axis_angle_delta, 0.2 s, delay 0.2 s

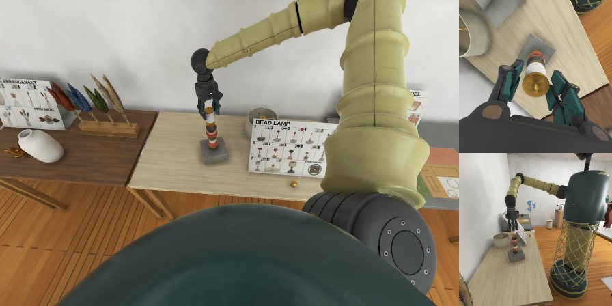R 718 -281 324, 0 -1 -100, 0 100 -1, 53. Base. Head -30 55. Camera 113 -37 918, 50 -29 -82, -50 -87 0

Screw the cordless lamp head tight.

position: 0.0 0.0 0.0; rotation: 0.00 0.00 1.00 18.3
base: 0.0 0.0 0.0
head: 0.1 -0.1
